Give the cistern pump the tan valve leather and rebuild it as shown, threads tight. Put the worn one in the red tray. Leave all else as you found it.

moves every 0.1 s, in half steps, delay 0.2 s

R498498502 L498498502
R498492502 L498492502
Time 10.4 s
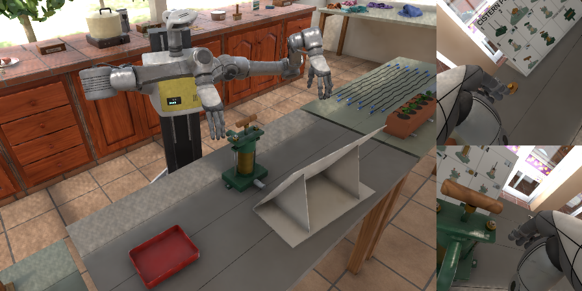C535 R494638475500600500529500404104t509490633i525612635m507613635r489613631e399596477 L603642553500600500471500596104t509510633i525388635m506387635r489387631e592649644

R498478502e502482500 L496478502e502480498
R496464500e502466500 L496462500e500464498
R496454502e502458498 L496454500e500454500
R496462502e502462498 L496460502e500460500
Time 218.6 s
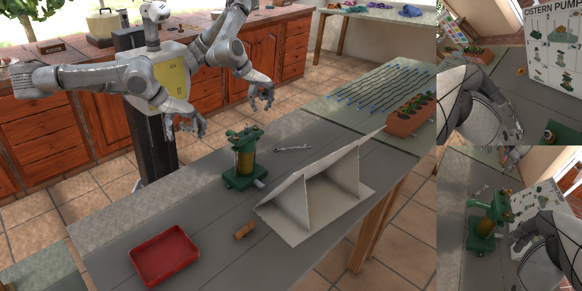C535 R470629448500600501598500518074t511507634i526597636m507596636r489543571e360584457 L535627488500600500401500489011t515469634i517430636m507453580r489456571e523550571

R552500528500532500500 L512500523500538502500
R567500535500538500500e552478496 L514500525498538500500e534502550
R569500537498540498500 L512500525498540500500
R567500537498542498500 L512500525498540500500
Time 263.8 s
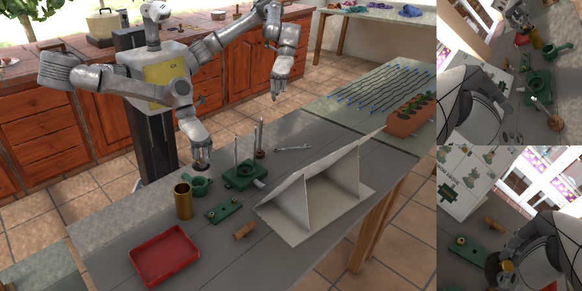C535 R481650438492600496559501419014t516535634i526565635m506566635r489547560e381577456 L553629518500600500534500594017t515472634i517426636m507453580r489457571e556569628

R454520397498504498500t500513496e475528492
R454528399498504500500t500513496e483528491
R459546407498504500500t500513496e493534488
R463564417498504498500t500513496e501540486
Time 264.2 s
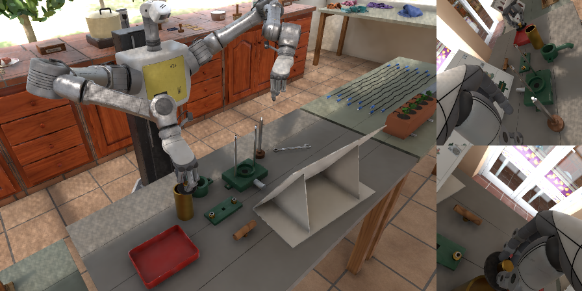C535 R471654415493600496556501417014t516535634i526565635m506566635r489547560e373582454 L553629518500600500534500594017t515472634i517426636m507453580r489457571e556569628

R466578428498504498500t500513496e507546483
R471582436t500513496i498492497e513548483
R478570454498502500500t500513496
R486554469t500513496
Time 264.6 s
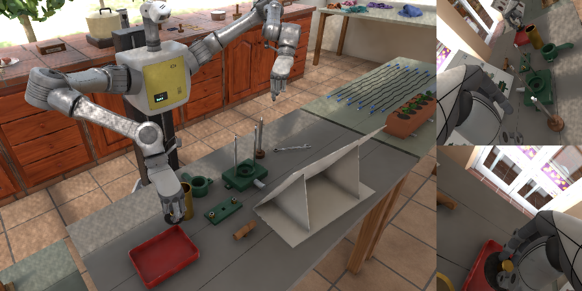C535 R463666397492600496554501416014t516535634i526565635m506566635r489547560e372590452 L553629518500600500534500594017t515472634i517426636m507453580r489457571e556569628

R495526486t500513496
R498508498t500513496
R500498504t500513496
Rt500513496
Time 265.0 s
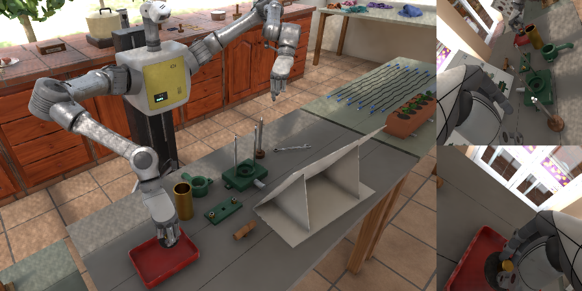C535 R459678389492600496553501415014t516535634i526565635m506566635r489547560e373596450 L553629518500600500534500594017t515472634i517426636m507453580r489457571e556569628

Rt500513496
Rt500513496
R502498504t500513496
R502496504t500513496
Rt500513496
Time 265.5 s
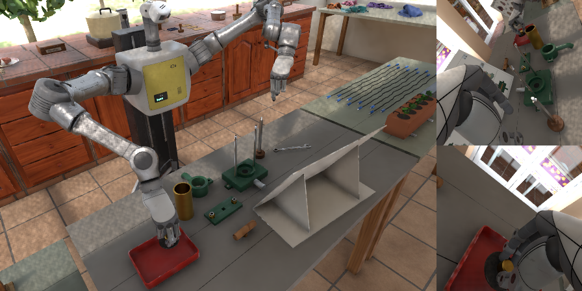C535 R459678389492600496553500415014t516535634i526565635m506566635r489547560e373596450 L553629518500600500534500594017t515472634i517426636m507453580r489457571e556569628

Rt500513496
Rt500513496
Rt500513496
R500506502t500513496
R500520502t500513496
R500534502500500498500t500513496
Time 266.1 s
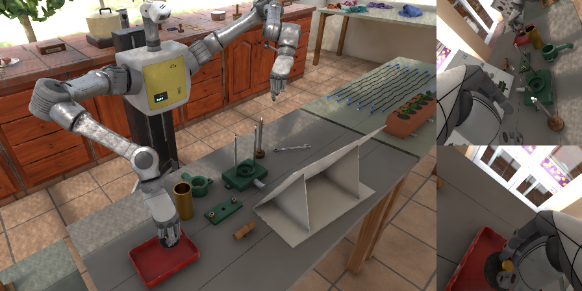C535 R460678390492600496553500415014t516535634i526565635m506566635r489547560e373596450 L553629518500600500534500594017t515472634i517426636m507453580r489457571e556569628

R500540502t500513496
R498538502t499513496
R498528502t499513496
R498516502t499513496
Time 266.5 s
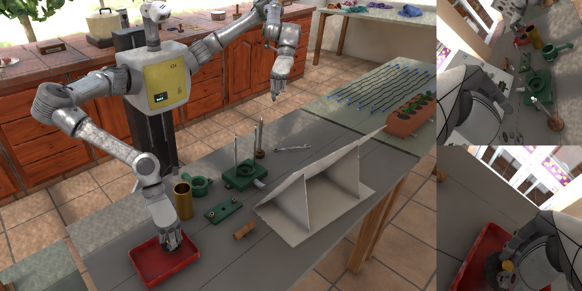C535 R460685390493600496553500415014t516535634i526565635m506566635r489547560e374600449 L553629518500600500534500594017t515472634i517426636m507453580r489457571e556569628

Rt499513496
Rt499513496
Rt499514496
Rt499514496
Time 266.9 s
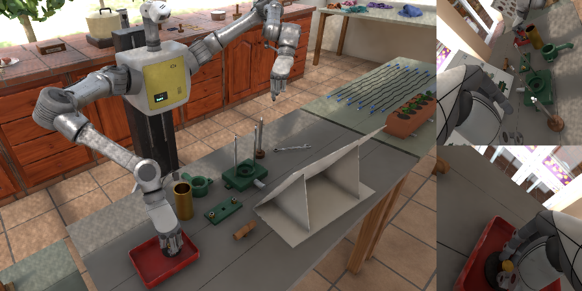C535 R460689390493600495553500415014t516535634i526565635m506566635r489547560e375603448 L553629518500600500534500594017t515472634i517426636m507453580r489457571e556569628

Rt499514496
Rt499514496i499493498
Rt499514496 Lt499504501i500495501m500500505
Rt499514496 Lt497515502i502485502m499495524
Rt499514496 Lt495527501i505472501m498471547
Rt499514496 Lt495531498i508469498m498450548
Rt499514496 Lt496524497i506480498m499442529
Rt499514496 Li504489497m502466508
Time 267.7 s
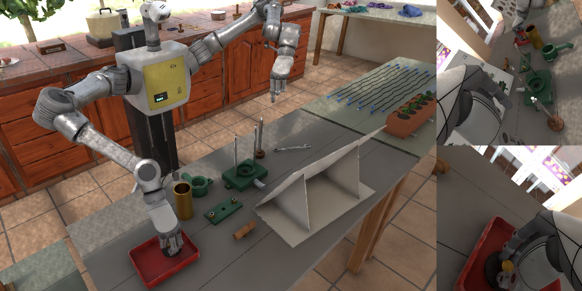C535 R460689390493600495553500415014t516535634i526565635m506566635r489547560e375603448 L553629518500600500534500594042t512487636i519410638m506448606r489457571e556569628

Rt499514496 Li502496499m502481500
Rt499514496
Rt499510497i499494498m500495498 L504502502500498500500t500498500i500504500m501503500
Rt500503499i499498499m500498499 L530518494500486498500t501496501i500508501m501510500
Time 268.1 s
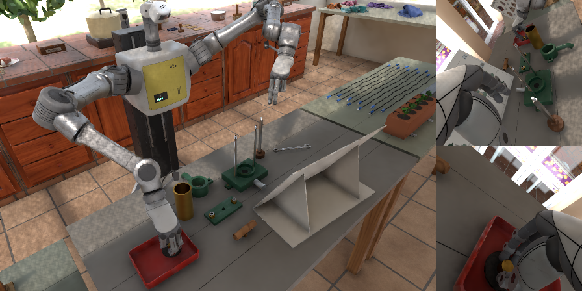C535 R460689390493600495553500415014t516535634i526565635m506566635r489547560e375603448 L553629518500600500534500594104t509510633i525388635m506393635r489457571e556569628

Rt500499500i500501500m500501500 L559538483500472498500t501492501i500510500m500512500
L577552478500464498500t502490501i500510500m500511500e506504467
R500494500i500501500m500501500 L585556477500462496500t502489500i500510500m500510500e505502461
R500472500t500499500i500501500m500501500 L587556477500460494500t502490500i500510500m500511500e505504456
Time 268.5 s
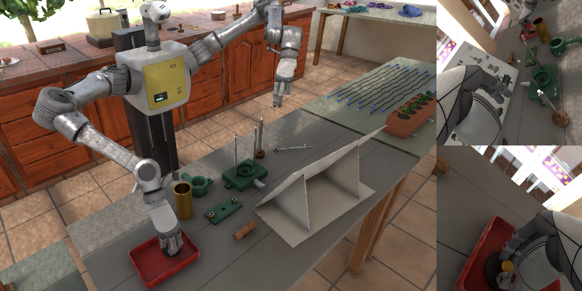C535 R460689390493600495553500415016t516534634i526565635m506566635r489547560e375603448 L559633516500600500525500597093t509506634i526396636m507398635r489457571e556570626

R498446504t500497500i500503500m500503500e500468506 L587556477500460494500t502490500i500511500m500511500e504506452
R502424522500490500500t499493500i500507500m500507500r500499503e489454511 L587556477500460496500t502490500i500511500m500511500e504508444
R505414540502478500500t499493500i500508500m500508500r500499506 L587554477500460496500t502490500i500511500m500511500
R508420556502470500500r500499506 L587556477500460494500t502490500i500511500m500505500e509524439
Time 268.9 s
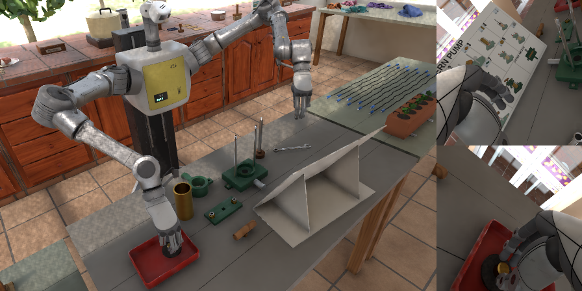C535 R460684390493600495553500415019t516532634i526567635m506568635r489547560e374600449 L576645510502600502497498600066t512492634i526409636m507412635r489457571e557570618

R509426564502464498500r500499506 L589556477500460494500t502490500i500505500m500505500e514538441
R509432567504462498500r500498505 L588556475500460494500t501491500i500505500m500503500e518552442
R509434569504460500500 L588556475500458494500t500494499i500505499m500506499r500500499e517560440
R509438569504460500500r500499502 L588558475500458494500t500501500i500502500m500501500r500500499e511558433
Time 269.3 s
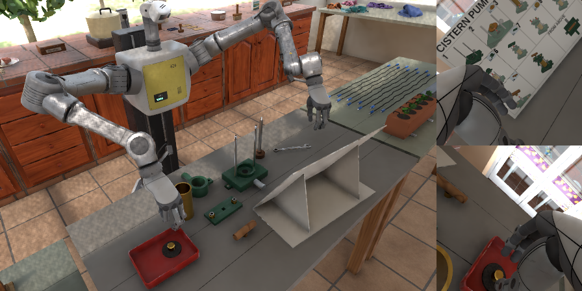C535 R462668399495600495568499427034t514526634i526575635m506576635r489545567e367590452 L594656505503600503470498595042t514480634i526422636m507421635r489457571e559574607

R509440569504460500500 L589558477500460494500t500499500r499500500e504558423
R509442569504460500500 L586556475500460494500t500494499i500503499m500502499r500500499e500564418
R511446569504460500500 L586554475500460494500t501482496i499509498m500508497r500500497e495572414
R511448569506460500500 L582552476499462492500t500501500i500499500m500499500r500500501
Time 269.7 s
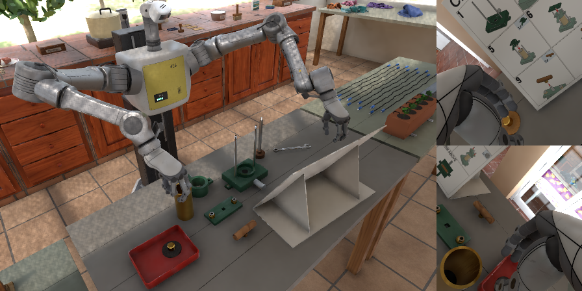C535 R464655413497600495586500449034t514525634i526575635m506576635r489544571e361584456 L612668500504600505444498583035t514476634i526425635m507425635r489457571e561585594

R511448569506460500500 L575546478499466492500t499505501
R509448569504460500500 L545530488500478494500r500500502
R509448569504462500500
R510448571504460500500 L502498504
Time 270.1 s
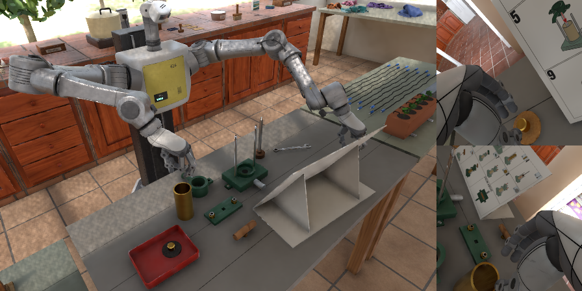C535 R467645427499600497597500475034t514525634i526575635m506576635r489544571e358579459 L629679494505600507424499565029t515471633i525426635m507426634r489457571e559600578

R510448571504460500500
R511452565506464502500
R510458557506468502500
R507474536504480502500
